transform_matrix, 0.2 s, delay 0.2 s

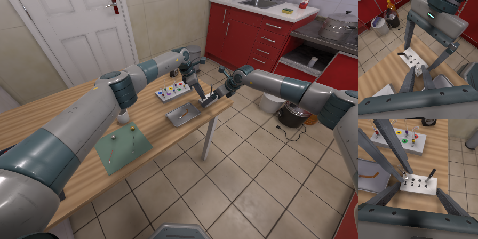R 805 -156 24, 37 34 -87, 67 -74 -1, 128. L 798 -98 62, 6 -49 -87, -99 -12 0, 23. Camera 136 2 610, 66 3 -75, 4 -100 0
right matrix: 0.643 0.673 0.366 0.805 0.579 -0.740 0.342 -0.156 0.501 -0.007 -0.865 0.024; gripper: 0.128
left matrix: 0.108 -0.992 0.060 0.798 -0.862 -0.123 -0.492 -0.098 0.496 0.002 -0.868 0.062; gripper: 0.023

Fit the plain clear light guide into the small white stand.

right matrix: 0.642 0.672 0.368 0.806 0.580 -0.740 0.341 -0.155 0.502 -0.006 -0.865 0.021
left matrix: 0.107 -0.992 0.061 0.798 -0.862 -0.123 -0.492 -0.101 0.495 0.000 -0.869 0.060
